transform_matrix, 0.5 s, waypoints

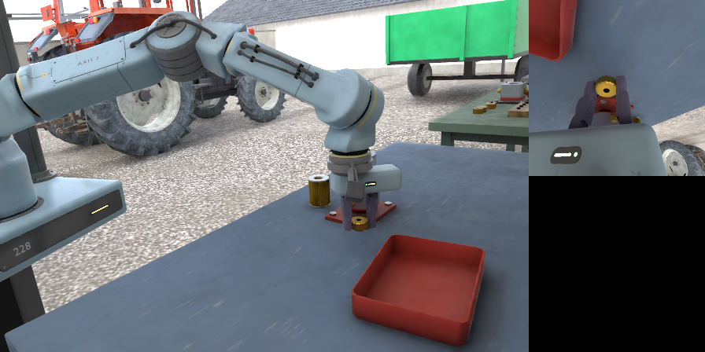R 713 152 44, -1 -1 -100, -87 -48 1, 28. Base. Camera 850 -453 324, -41 86 -30, 91 40 -9
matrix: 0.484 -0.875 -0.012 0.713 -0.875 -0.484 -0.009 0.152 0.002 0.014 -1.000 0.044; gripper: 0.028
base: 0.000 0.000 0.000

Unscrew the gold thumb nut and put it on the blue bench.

matrix: 0.483 -0.875 -0.009 0.713 -0.875 -0.483 -0.009 0.150 0.004 0.012 -1.000 0.015; gripper: 0.000
